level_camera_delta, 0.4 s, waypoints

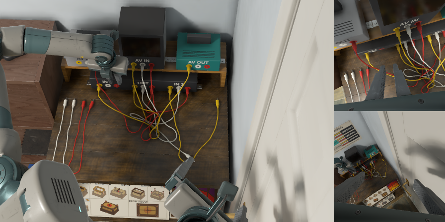R 81 850 390, 22 69 69, 73 36 -58, 128. L -203 1357 1047, 5 96 26, 98 0 -19, 20. Base. Camera 1527, -1 83 56, 100 1 0

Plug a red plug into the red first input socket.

R500500500 L401509483501504499500 B500500500
